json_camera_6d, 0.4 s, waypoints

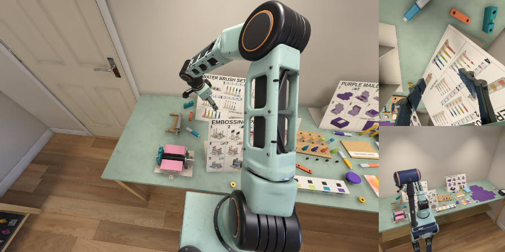R 122 -132 810, 44 33 84, -49 -70 53, 85. Base. Head 6 53. Camera 755, 0 -60 -80
{"arm": {"position": [0.122, -0.132, 0.810], "rotation": [-0.757, 0.636, 0.148, -0.485, -0.699, 0.525], "gripper": 0.085}, "base": [0.000, 0.000, 0.000], "head": [0.106, 0.926]}

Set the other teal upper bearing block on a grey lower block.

{"arm": {"position": [0.122, -0.132, 0.811], "rotation": [-0.762, 0.632, 0.144, -0.482, -0.701, 0.526], "gripper": 0.085}, "base": [0.001, 0.064, -0.001], "head": [0.106, 0.926]}
